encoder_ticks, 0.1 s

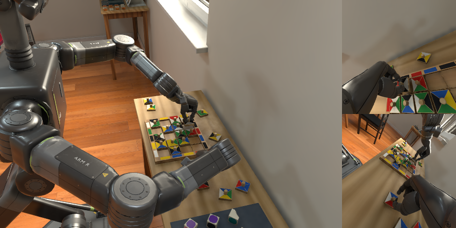R joints 83 46 -91 78 120 -62 -70, 518 -196 52, 0 0 -100, 0 100 0, 11, tips 15 29 124, 15 66 126, 6 44 74, -10 40 66, -22 39 60. L joints 85 30 -95 97 43 -81 92, 558 123 58, 0 1 -100, -95 -31 0, 1, tips 15 -36 125, 16 -58 126, 7 -45 64, -10 -41 58, -22 -41 53. Torso joints 254. Base. Camera 275 -806 781, 17 79 -58, 97 -22 -1
2995,2567,1010,2930,3409,1338,1256,11,15,29,124,15,66,126,6,44,74,-10,40,66,-22,39,60,3016,2395,964,3151,2539,1131,3094,1,15,-36,125,16,-58,126,7,-45,64,-10,-41,58,-22,-41,53,254,0,0,2048

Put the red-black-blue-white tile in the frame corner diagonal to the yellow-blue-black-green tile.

2996,2564,1010,2930,3407,1339,1259,11,15,29,124,15,66,126,6,44,74,-10,40,66,-22,39,59,3015,2398,964,3154,2539,1131,3093,0,16,-46,122,18,-49,123,6,-45,64,-10,-41,59,-21,-41,53,254,0,0,2048
